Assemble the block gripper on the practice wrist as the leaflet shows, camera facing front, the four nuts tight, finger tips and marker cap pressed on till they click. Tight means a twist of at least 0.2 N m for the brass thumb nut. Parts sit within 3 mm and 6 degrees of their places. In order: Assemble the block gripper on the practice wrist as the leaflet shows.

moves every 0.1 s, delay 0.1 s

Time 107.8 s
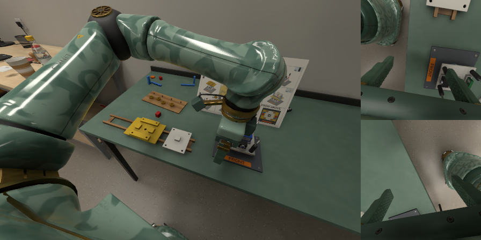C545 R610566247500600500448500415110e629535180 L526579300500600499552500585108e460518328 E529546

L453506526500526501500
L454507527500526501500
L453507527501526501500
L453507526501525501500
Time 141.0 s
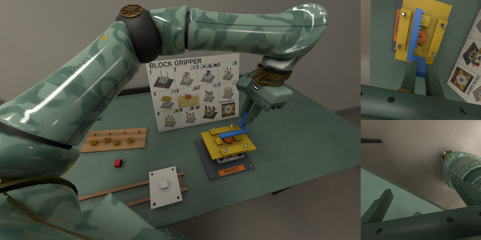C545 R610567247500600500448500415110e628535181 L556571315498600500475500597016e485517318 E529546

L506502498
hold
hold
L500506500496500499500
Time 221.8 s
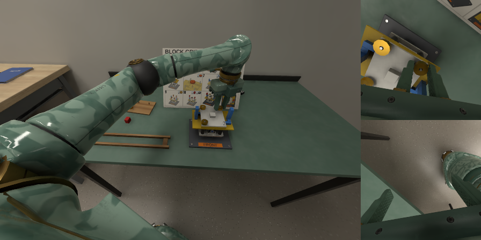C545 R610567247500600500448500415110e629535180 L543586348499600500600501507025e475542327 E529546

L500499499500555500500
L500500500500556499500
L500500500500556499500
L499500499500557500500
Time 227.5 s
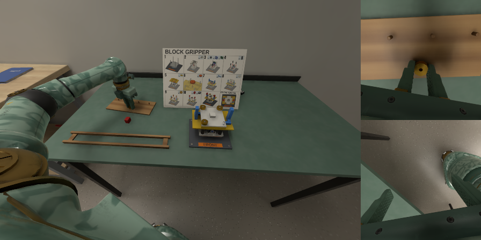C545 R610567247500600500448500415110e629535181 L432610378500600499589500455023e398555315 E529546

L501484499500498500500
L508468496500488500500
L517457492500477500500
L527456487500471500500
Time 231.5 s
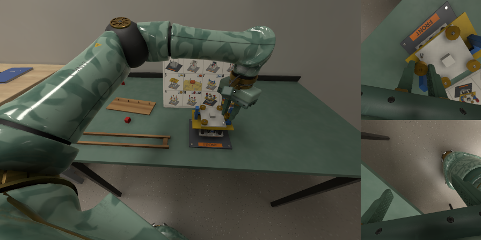C545 R610567247500600500448500415110e629535181 L544579328500600500444500583023e472520326 E529546

L491510494
L493510495
L498505498
L500504499
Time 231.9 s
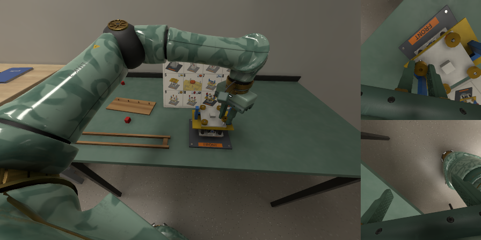C545 R610567247500600500448500415110e629535180 L542582326500600500444500583023e470522327 E529546

L500505500
L499507500
L499508500500503500500
L500505499500523500500
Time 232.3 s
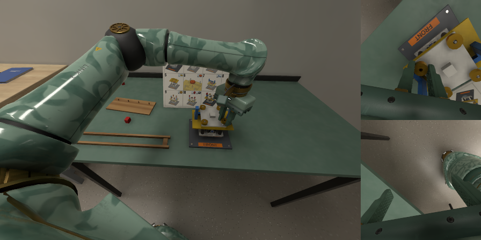C545 R610567247500600500448500415110e629535181 L542585326500600500444500583023e470524327 E529546

L500501500500545500500
L500501500500556500500
L500501500500554500500
L500501500500535500500
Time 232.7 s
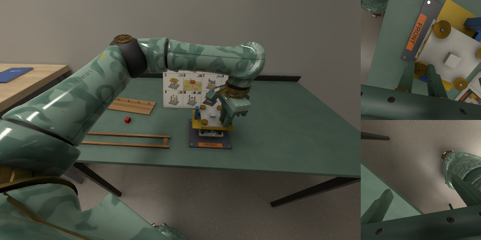C545 R610567247500600500448500415110e629535181 L542586326500600500504500600023e469531329 E529546

hold
hold
hold
L500501499500501500510
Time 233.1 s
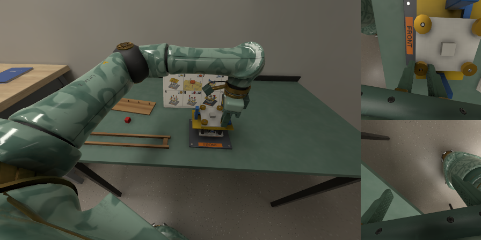C545 R610567247500600500448500415110e629535181 L542586326500600500524500597023e469532329 E529546

L500501499500501500508
L500501500
hold
L498499496500500500515
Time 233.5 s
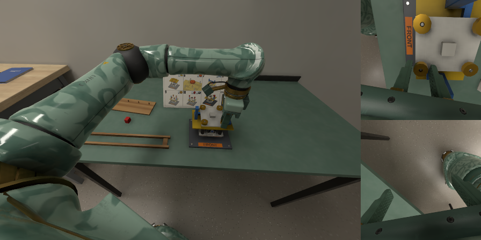C545 R610567247500600500448500415110e629535181 L542586326500600500525500597031e469532329 E529546

L497500490
L501500489
L508500492
L512499493
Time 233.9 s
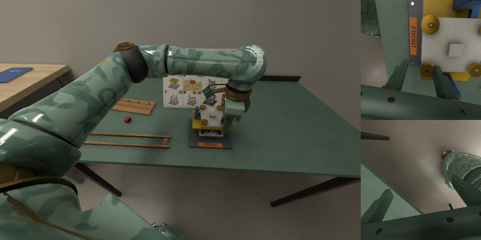C545 R610567247500600500448500415110e629535180 L543586323499600500525500597046e471532328 E529546

L510499490
L505499486
L498499481
L493499482
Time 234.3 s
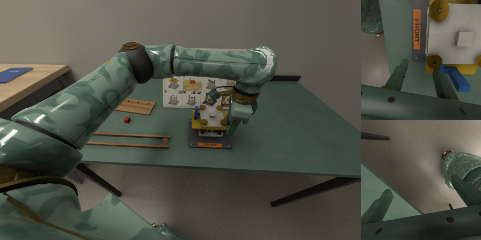C545 R610567247500600500448500415110e628535180 L545586318500600500525500597046e473531327 E529546

L490499488
L485499496
L475499503
L473499510
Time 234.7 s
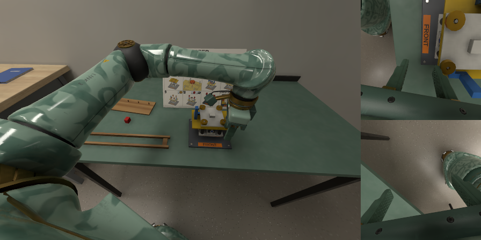C545 R610567247500600500448500415110e628535181 L541586315500600499526501597045e470531329 E529546

L482499512
L493500515
L501499518
L505499517
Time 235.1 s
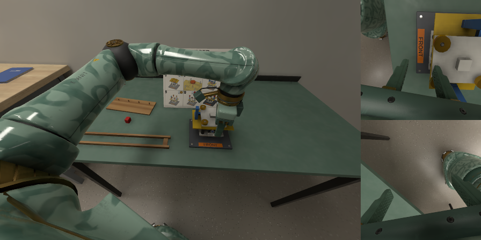C545 R610567247500600500448500415110e629535181 L535586321499600499525501597045e463531331 E529546

L508499511
L515500503
L525500496
L526500491
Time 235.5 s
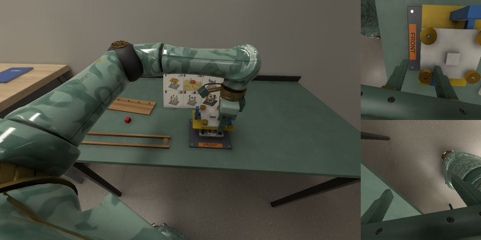C545 R610567247500600500448500415110e629535180 L541586323499600500525500597046e469531329 E529546

L517499488
L505499486
L498499482
L493499482
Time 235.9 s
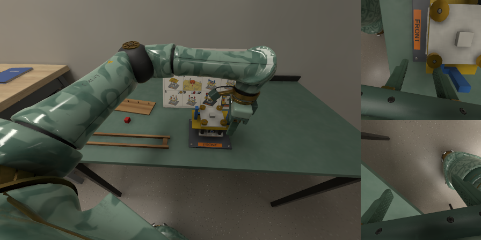C545 R610567247500600500448500415110e628535180 L545586318500600500525500597046e473531327 E529546

L490499488e495500502
L485499496e487503505
L475499504
L473499510
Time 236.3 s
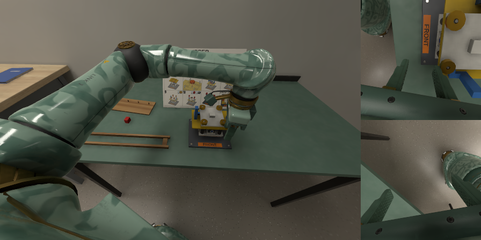C545 R610567247500600500448500415110e628535181 L539586315500600499526501597045e467531330 E529546

L482499512
L493500514
L501500517
L505500517
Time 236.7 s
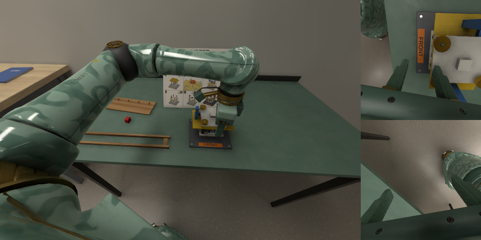C545 R610566247500600500448500415110e629535181 L535586321499600499525501597045e463532331 E529546

L508499513
L515499504
L525499496
L526499490
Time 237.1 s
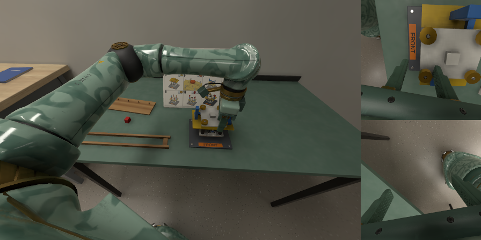C545 R610566247500600500448500415110e629535180 L541586323499600500525501597046e469532329 E529546

L517499489
L506499486
L498499482
L493499482
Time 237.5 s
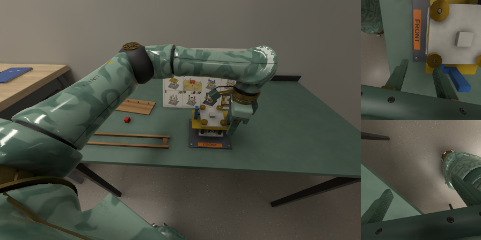C545 R610567247500600500448500415110e628535180 L545586318500600500525500597046e473531327 E529546

L490499488
L484499496
L474499504
L473500510
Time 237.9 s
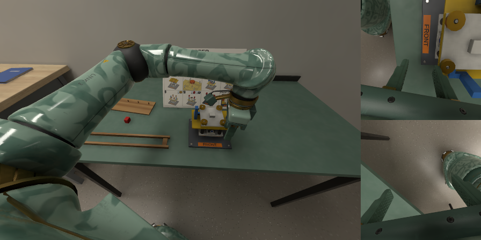C545 R610567247500600500448500415110e628535181 L539586315500600499526501597046e467531330 E529546

L482500511
L494500514
L501499517
L505500519
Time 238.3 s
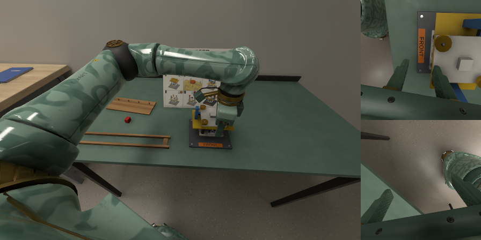C545 R610566247500600500448500415110e629535181 L535586320499600498526502597043e463531331 E529546

L508500518
L514500517
L521500513
L518500507501500499494
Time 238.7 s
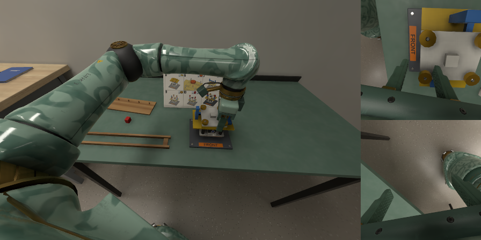C545 R610567247500600500448500415110e628535180 L539586325499600499525502597046e467532329 E529546

L507499503
L501499501
hold
L500500500501500500460
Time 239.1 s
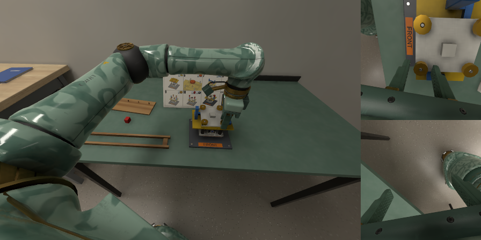C545 R610566247500600500448500415110e629535180 L542586326499600499525501597040e469532329 E529546

L500499499
hold
hold
L500499500500512500500
L499499500500534500500
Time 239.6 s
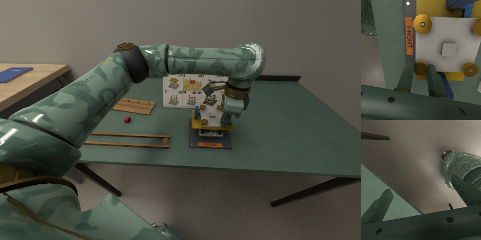C545 R610566247500600500448500415110e629535180 L542586326499600500526501596024e470532329 E529546

L499499500500550500500
L499499499500555500500
L500500499500555500500
L500500499500556499500
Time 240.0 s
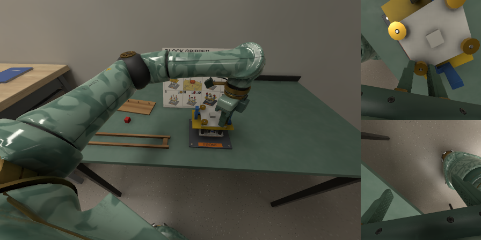C545 R610566247500600500448500415110e629535180 L542586326499600500576501565023e470537329 E529546

L500500499500557499500e503523498
L499500499500557500500
L499500499500557500500
L499500499500555500500
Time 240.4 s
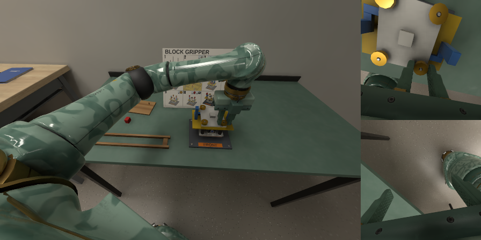C545 R610567247500600500448500415110e628535181 L542586326499600500598500479024e471548328 E529546

L499500499500544500500
L499500500500523500500
hold
hold
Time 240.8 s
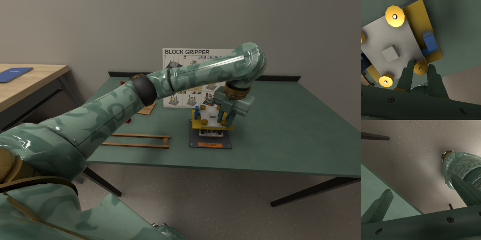C545 R610567247500600500448500415110e629535181 L542586326499600499576500435025e472551328 E529546

L499500500500515500500
L499500500500527500500
L499500500500521500500e500503500
hold
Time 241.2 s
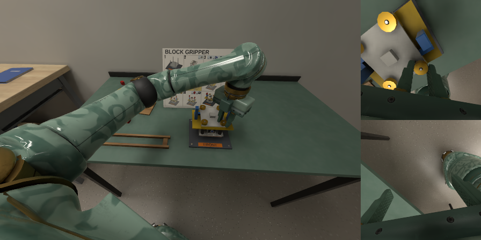C545 R610567247500600500448500415110e628536181 L542586326499600499559500419024e473552327 E529546

hold
hold
L499500500500500500510
L499500500500500500508
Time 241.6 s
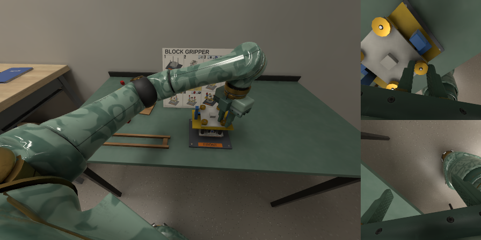C545 R610567247500600500448500415110e628535181 L542586326499600499556500417026e473552327 E529546

hold
L500500499
L500491499
L500476499
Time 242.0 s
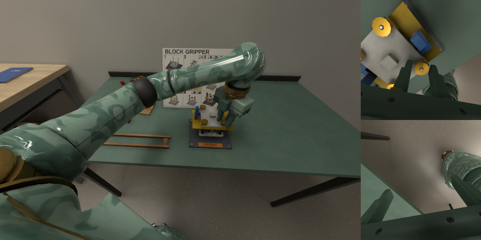C545 R610567247500600500448500415110e629535181 L542586326499600499556500417031e473551328 E529546

L500464500
L500461499e500462501
L500469499e499467500
L499484500
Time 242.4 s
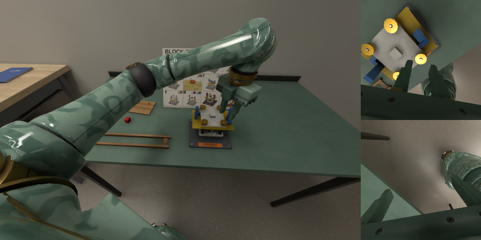C545 R610567247500600500448500415110e629535181 L542572326499600500556500417031e473537328 E529546

hold
hold
hold
B501503498
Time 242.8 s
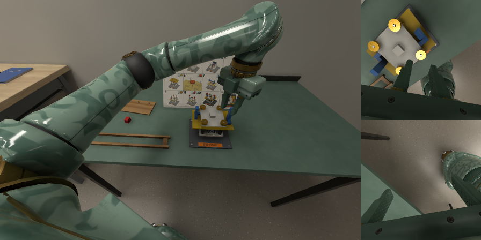C545 R610567247500600500448500415110e629535180 L542570326499600499556500417031e473536328 E529546

B504510491
B509521482
B514532473
B518541465
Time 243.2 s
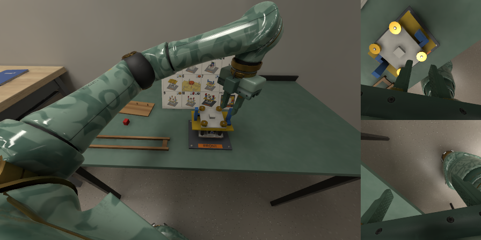C545 R610567247500600500448500415110e626535181 L542570326499600499556500417031e473536331 E529546

B521547459
B523551455
B523552454
B523551456
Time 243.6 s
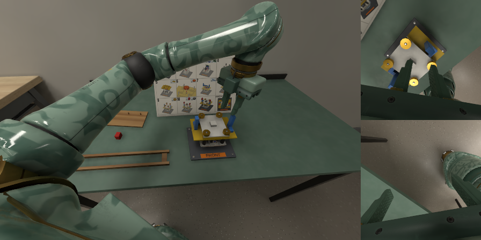C545 R610567247500600500448500415110e629535181 L542570326499600499556500417031e473536328 E529546

B521547459
B518542464
B514533472
B510523480
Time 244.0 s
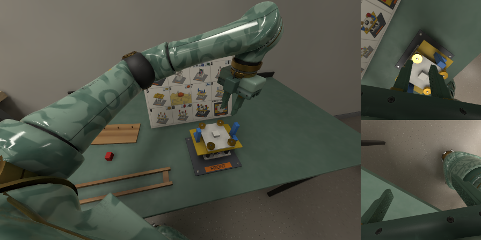C545 R610567247500600500448500415110e628535180 L542570326499600499556500417031e473536329 E529546

B505511491
hold
hold
hold
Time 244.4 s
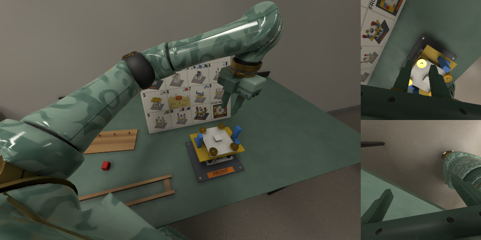C545 R610567247500600500448500415110e628535181 L542570326499600499556500417031e473536328 E529546

hold
hold
hold
L478496500500488500514
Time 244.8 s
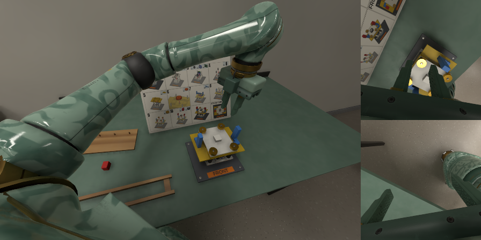C545 R610567247500600500448500415110e629535181 L542570326499600499556500417031e473536328 E529546

L456493502500476500500
L445491503500471500500
L445492504500471500500
L447494505499471500500
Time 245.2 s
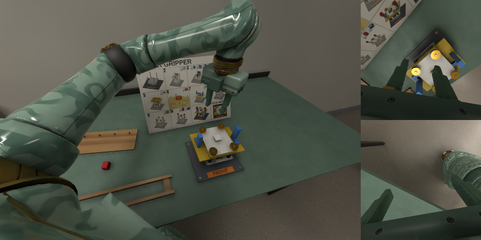C545 R610567247500600500448500415110e629535180 L525567327500600500580500440045e452530332 E529546

L446495506499471501500
L445496507499471501500
L446497508499471501500
L447497509499471501500
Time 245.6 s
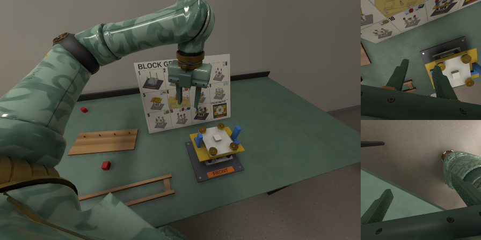C545 R610567247500600500448500415110e629535180 L502566330500600499598499478045e428527330 E529546

L447498509500471501500
L447499509500471501500
L446500511500470501500
L446501512500471501500
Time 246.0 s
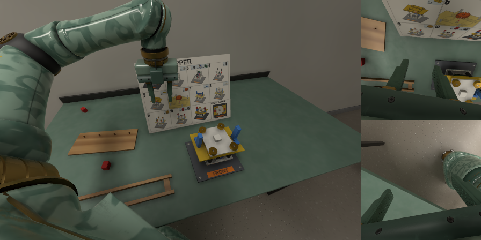C545 R610567247500600500448500415110e629535181 L479565335500600500598500521045e407527321 E529546

L447501512499471501500
L447502512499471500500
L447503513500471501500
L447505513500471501500
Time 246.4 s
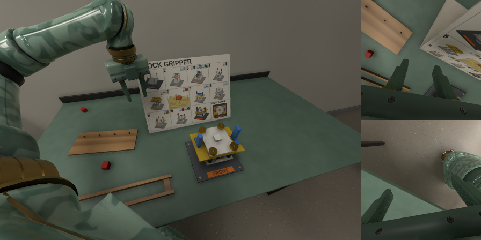C545 R610567247500600500448500415110e629535181 L457566340501600499580500560045e391531310 E529546

L448505514500471501500
L448506514500471501500
L448507514500471501500
L448509515500470501500
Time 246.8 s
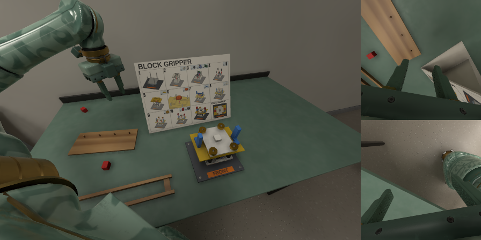C545 R610567247500600500448500415110e629535181 L435568346501600499549500587045e382537300 E529546

L449510516500470501500
L449511517500471501500
L449512517501471501500
L450514517501471501500
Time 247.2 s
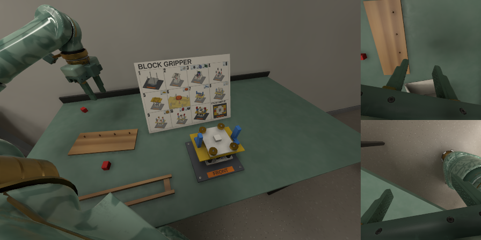C545 R610567247500600500448500415110e629535181 L414573353501600499508501600045e378540293 E529546

L451515517500471501500
L452518518500471501500
L454520519501471501500
L455522520501471501500
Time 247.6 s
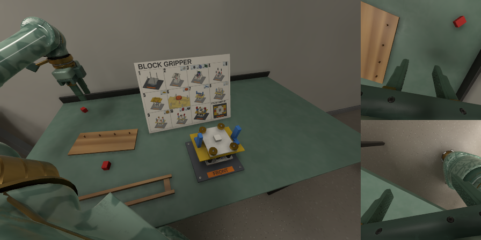C545 R610567247500600500448500415110e629535181 L393580361501600498466502594045e378541293 E529546

L457525520501471501500
L460529520501471501500
L463532520501470501500
L472528518501471501500
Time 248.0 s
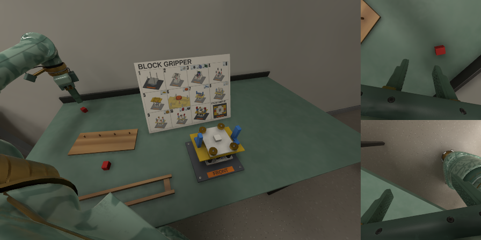C545 R610567247500600500448500415110e629535181 L378590368501600499433502575045e380540297 E529546

L480522514501473501500
L490512507501483501500
L496504502
L499500500501499501500
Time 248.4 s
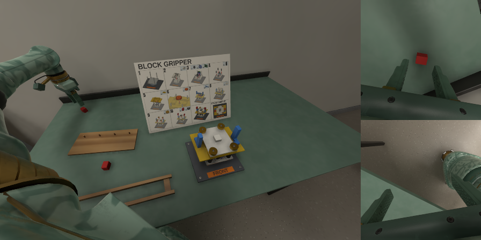C545 R610567247500600500448500415110e629535180 L369600374500600499411501546045e385540304 E529546

hold
hold
L500510500
L500520500
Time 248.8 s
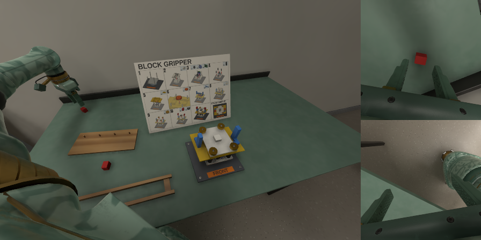C545 R610567247500600500448500415110e629535181 L369600374500600500411500546045e385541303 E529546

L500524501500499500500
L500522501
L501516500
L500510499
